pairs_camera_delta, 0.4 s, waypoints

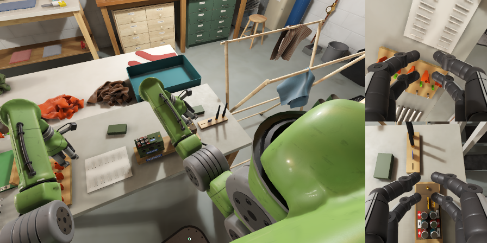R 36 -26 766, 57 32 76, 38 71 -59, 14, tips 18 -15 147, 18 15 146, -18 15 147, -18 -16 147. L -437 135 656, 0 62 79, 69 57 -45, 19, tips 18 18 146, 18 -17 146, -18 -18 147, -18 17 147. Base. Camera 1618, 0 -62 -78

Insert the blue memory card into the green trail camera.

R: position x=+73 y=-43 z=+40 rotation rx=+0.7 ry=-0.3 rz=-0.4 thumb thumb_x=+0 thumb_y=+1 thumb_z=-1 index index_x=+0 index_y=-1 index_z=+0 middle middle_x=+0 middle_y=+0 middle_z=+0 ring ring_x=+0 ring_y=+1 ring_z=+0 | L: position x=+1 y=+0 z=+0 grip=+1 thumb thumb_x=+0 thumb_y=+0 thumb_z=+0 index index_x=+0 index_y=+0 index_z=+0 middle middle_x=+0 middle_y=+0 middle_z=+0 ring ring_x=+0 ring_y=+0 ring_z=+0 | base forward=+0 left=+0 turn_left=+0.0
